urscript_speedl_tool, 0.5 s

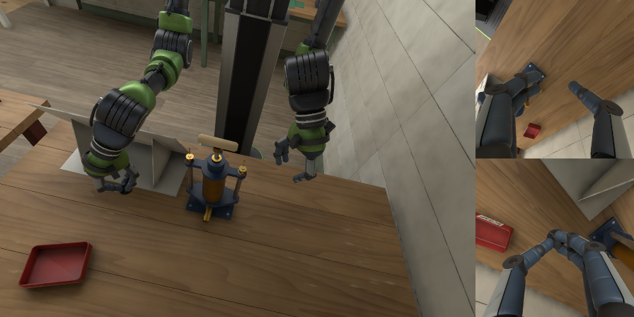R -229 562 311, 3 100 4, 76 -5 64, 1, tips 0 -9 145, 12 8 147, -12 8 146. L 198 450 332, 0 100 0, 49 0 -87, 43, tips 0 30 146, 12 -30 147, -12 -29 147. Base. Camera 742, 11 79 61, 99 -14 0

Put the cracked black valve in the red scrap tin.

speedl(in_tool([0.003, -0.026, 0.032, -0.01, 0.00, 0.01]), a=5) # right
rq_move(255) # right
set_thumb([0.000, 0.000, 0.000]) # right
set_index([0.000, 0.000, 0.000]) # right
set_middle([0.000, 0.000, 0.000]) # right
speedl(in_tool([-0.001, 0.000, 0.000, 0.00, 0.00, 0.00]), a=5) # left
rq_move(168) # left
set_thumb([0.000, 0.000, 0.000]) # left
set_index([0.000, 0.000, 0.000]) # left
set_middle([0.000, 0.000, 0.000]) # left
set_base([0.000, 0.000, 0.000])
